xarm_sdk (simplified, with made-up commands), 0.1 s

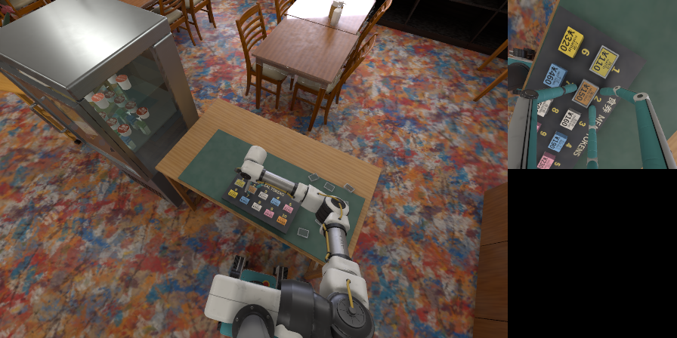R 520 129 53, -2 4 -100, 95 -30 -3, 48, tips 0 -42 199, 21 12 200, -21 12 200. Base. Camera 49 12 1128, 47 11 -88, 23 -97 0
arm.set_servo_cartesian([519.6, 128.8, 52.8, -178.0, -1.9, 72.6])
arm.set_gripper_position(234)
arm.move_thumb(0.0, -42.3, 199.5)
arm.move_index(21.0, 12.3, 200.0)
arm.move_middle(-21.5, 12.2, 199.7)
base.move(0.0, 0.0, 0.0)

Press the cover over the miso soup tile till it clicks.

arm.set_servo_cartesian([519.8, 128.8, 60.8, -177.1, -1.5, 73.1])
arm.set_gripper_position(235)
arm.move_thumb(0.0, -42.3, 199.4)
arm.move_index(20.7, 12.5, 200.0)
arm.move_middle(-22.2, 12.5, 199.4)
base.move(0.0, 0.1, 0.0)
